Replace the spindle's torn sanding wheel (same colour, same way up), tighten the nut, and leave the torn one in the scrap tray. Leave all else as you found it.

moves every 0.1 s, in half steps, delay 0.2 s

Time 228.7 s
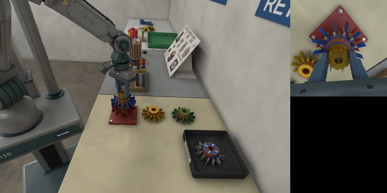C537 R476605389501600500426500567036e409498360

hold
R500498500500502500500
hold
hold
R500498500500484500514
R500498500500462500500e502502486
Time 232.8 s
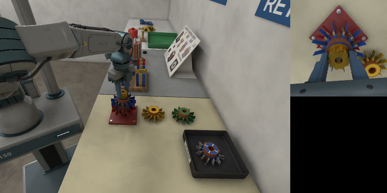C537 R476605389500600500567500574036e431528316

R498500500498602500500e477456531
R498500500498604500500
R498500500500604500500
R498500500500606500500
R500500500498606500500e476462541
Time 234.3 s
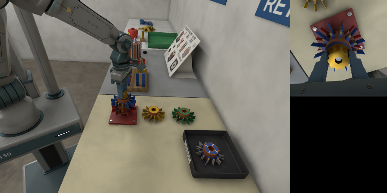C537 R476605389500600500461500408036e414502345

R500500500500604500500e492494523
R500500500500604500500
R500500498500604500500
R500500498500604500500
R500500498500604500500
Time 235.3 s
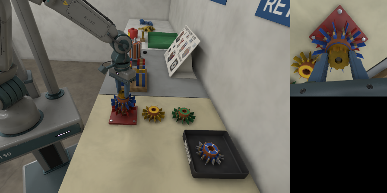C537 R476605389501600500427500568036e409498360

hold
hold
hold
R500500498500482500514
R500500498500460500500
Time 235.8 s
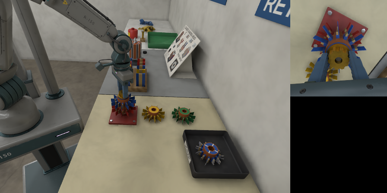C537 R476605389501600500448500585036e408498362

R500500500500430500500
R500500500500404500500
R500500500500392500500
R498500500500392502500
R498500500500392502500
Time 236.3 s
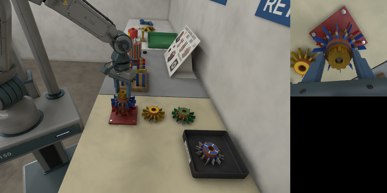C537 R476605389501600500409501542050e409498359

R500500500502392500500e509506471
R500500500502390500500
R500500498500390500500
R500500500500392500500
R498500500500392500500e512512466
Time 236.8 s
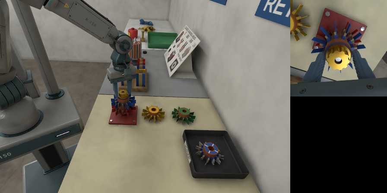C537 R476605389500600500416500446050e411499353

R500500500500392500500
R500500500500392500500
R500500500500392500500
R500500500500392500500e519522456
R500500500500390500500
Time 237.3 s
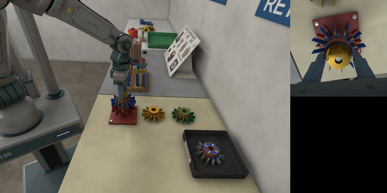C537 R476605389500600500501500400050e414502345

R500500500500390500500
R498500500500392502500
R500500500500392502500e527536451
R500500498500392500500
R500500498500392500500
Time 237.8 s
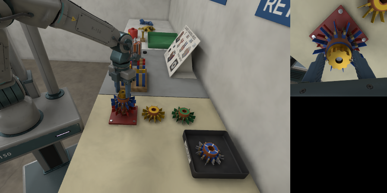C537 R476605389500600500585500448050e420509333

R498500500500392500500e527544457
R500502502500392500500
R500502500500392500500
R500500500500392500500e526550465
R500500500500392500500
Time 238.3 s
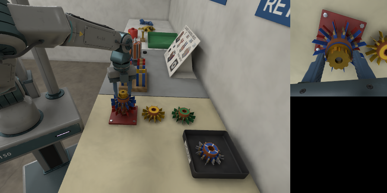C537 R476606389500600500590500544050e427520322

R500500498500394500500
R498500500500404500500e521544476
R500500500500422500500
R500502500500454500500
hold
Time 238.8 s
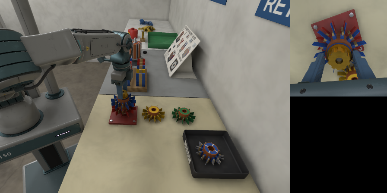C537 R476606389500600500517500599050e433533314

R500500500500498500500
hold
R500500500
R498498500500504500460
R498498500500518500460
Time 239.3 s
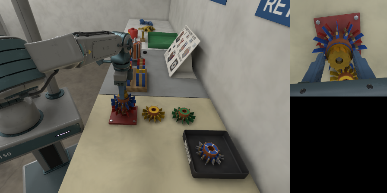C537 R476606389500600500503500600050e435535313

R500500500500538500460
R500500498500570500500e485472514
R500500498500596500500
R500500498500606500500
R500500498500610500500e475452529
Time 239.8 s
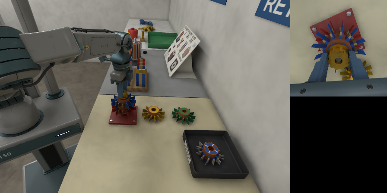C537 R476606389500600500541500591036e433531314

R500500498500610500500
R500500498500608500500
R500500498500608500500e474456539
R500500498500610500500
R498500498500610500500
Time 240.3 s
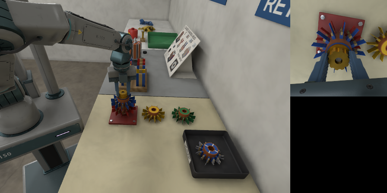C537 R476606389500600500599500515036e426519323

R498500498498610500500e477464543
R498500498498608500500
R498500498500608500500
R498500498500610500500
R498500498498610502500
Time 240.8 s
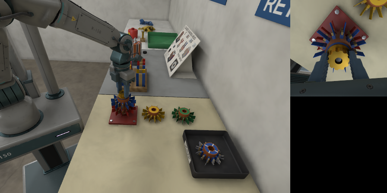C537 R476606389500600500565500424036e419509334

R498500498498608502500e484482540
R498500498500608500500
R498500500500610500500
R498500500500610502500
R498500500500608502500
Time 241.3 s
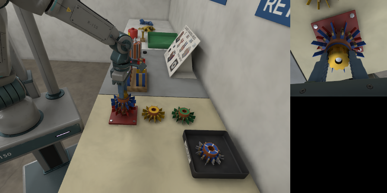C537 R476606389500600500470500405036e414502346

R498500500500608502500e493492525
R498500500500608502500
R498500500500608502500
R500500500500610502500
R500500500500610502500
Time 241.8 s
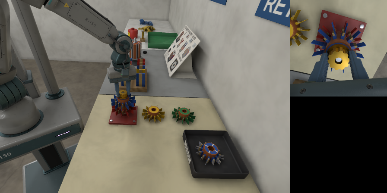C537 R476606389500600500403501474036e411499354

R500500500500608502500
R500500500500606502500
R500500500500596502500
R500500500500578502500e499500506
R500500500500546500500
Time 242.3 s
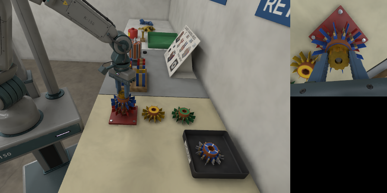C537 R476606389501600500426500567036e408498361

hold
hold
hold
R500498500500482502514
R500498500500460502500
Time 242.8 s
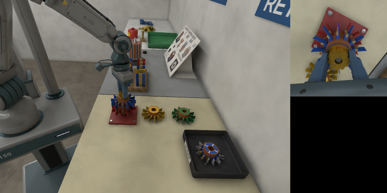C537 R476606389501600500448500585036e408498362

R500500500500432500500
R500500500502406500500
R500500500502394500500
R500500498500392500500
R498502500500392500500e511506473
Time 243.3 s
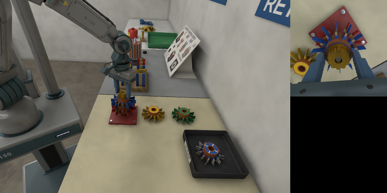C537 R476606389500600500410500543050e409498360

R500500500500392500500
R500500500500392500500
R498500500500392500500
R500500500500394500500
R500500500500394500500e514512464
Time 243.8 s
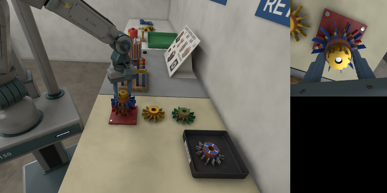C537 R476606389500600500415500447050e411499354

R500500500500392500500
R500500498500392502500
R498500500500392502500
R500500500500392500500
R500500500500392500500e519524456
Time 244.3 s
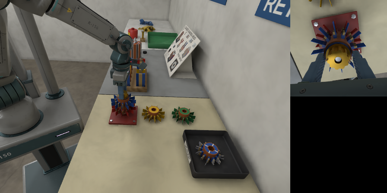C537 R476606389500600500499500400050e414502345

R500500500500394500500
R500502498500394500500
R498500500500392500500e525534453
R498500500500392502500
R502500498500396500500
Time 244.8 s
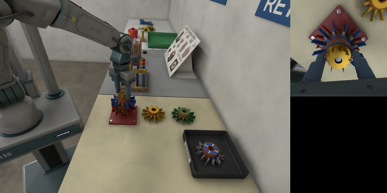C537 R476606389500600499583500445050e419509334

R500500500500406500500
R498500500500422500500e521534470
R500500500500456500500
R500500500500484500500
R500500500500498500500
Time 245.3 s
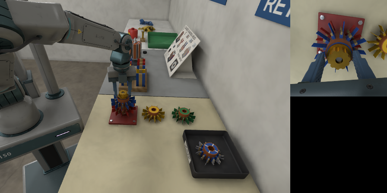C537 R476606389500600500597500525050e426518323

R500500500
R500500500500504500460
R500500500500518500460
R500500500500540500460
R498500500500572500490
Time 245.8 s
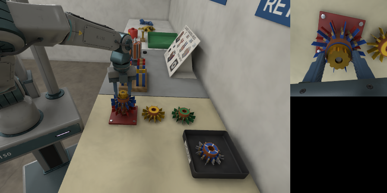C537 R476606389500600500597500526036e426519322

R498500500500598500490e478464537
R498500500500610500490
R498500500500612500500
R498500500500612500500
R498500500500612500500e479472545
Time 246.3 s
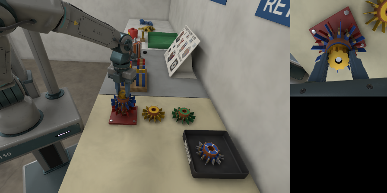C537 R476606389500600500587500450036e422511330

R498500500500612500500
R500500500500612500500
R500500500500612500500
R500500500500610500500
R500500500500610500500e487488532
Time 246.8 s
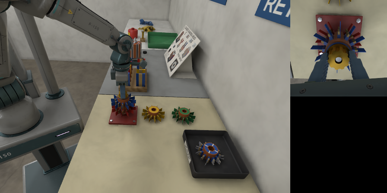C537 R476606389500600500501500400036e416503343

R500500500500612500500
R500500500500612500500
R500500500500610500500
R500500500500598500500
R500500500500580500500
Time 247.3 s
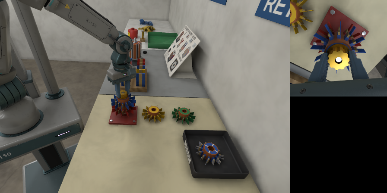C537 R476606389500600500415500448036e412500352

R500500500500548500500
R500500500500520500500
hold
hold
R500500498500504500540
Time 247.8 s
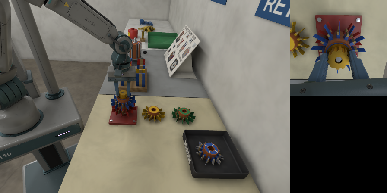C537 R476606389500600500400500491036e410499357

R500500498500504500540
R500500498500504500540
R500500500500502500538
hold
hold
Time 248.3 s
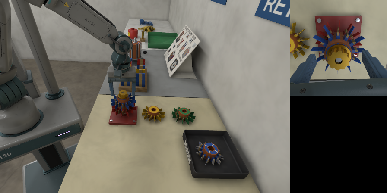C537 R476606388500600500400500493096e410499357

R498486500
R498462500
R496438502498490496500
R488420503491470493500
R482416504485450488500
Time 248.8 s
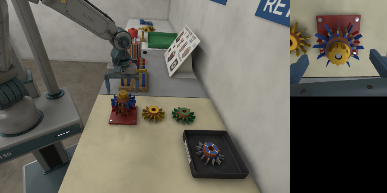C537 R476601389501600500400501492110e408498357

R477422507480436484500
R475432507476428485500
R475438507472428487500
R477448507473438491500
R482460504477454492500
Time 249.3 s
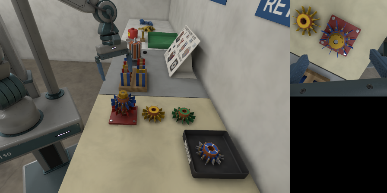C537 R471580390517598488419507442110e388491364

R490476501485472496500
R496490500494488499500
hold
hold
hold
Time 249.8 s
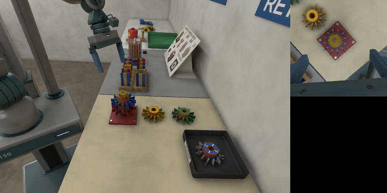C537 R468573391526594480440500420110e376490369

hold
hold
hold
hold
hold
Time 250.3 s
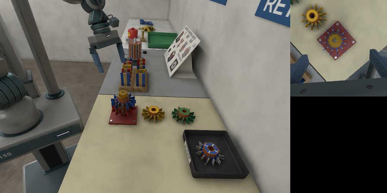C537 R468573391526595480440500420110e376490369

hold
hold
hold
hold
hold
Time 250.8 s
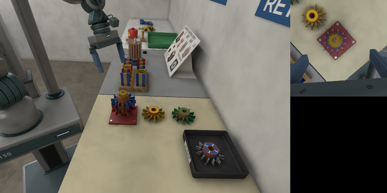C537 R468573391526595480440500420110e376490369

done
